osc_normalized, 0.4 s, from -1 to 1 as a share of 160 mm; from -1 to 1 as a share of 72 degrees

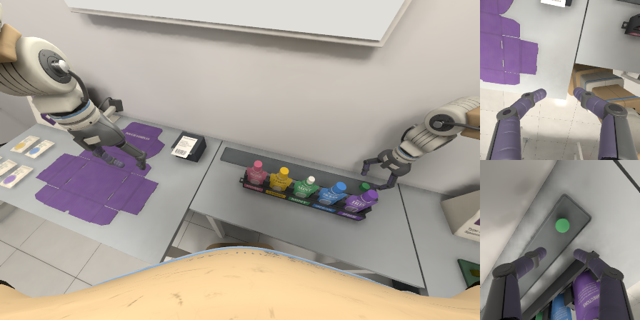R 381 -502 96, -1 1 -100, -95 -31 1, 41, tips 0 -29 146, 0 28 147. L 311 278 304, 1 0 -100, -11 -99 0, 40, tips 0 28 146, 0 -29 147. Base. Head 0 55. Camera 89 -2 644, 57 0 -82, 0 -100 0

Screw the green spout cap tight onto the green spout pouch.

[0.026, -0.159, -0.148, 0.005, -0.003, 0.006, 0.35, 0.000, 0.000, 0.000, 0.000, 0.000, 0.000, 0.000, 0.000, 0.000, 0.000, 0.000, 0.000, 0.36, 0.000, 0.000, 0.000, 0.000, 0.000, 0.000, 0.000, 0.000, 0.000, 0.000, 0.000]
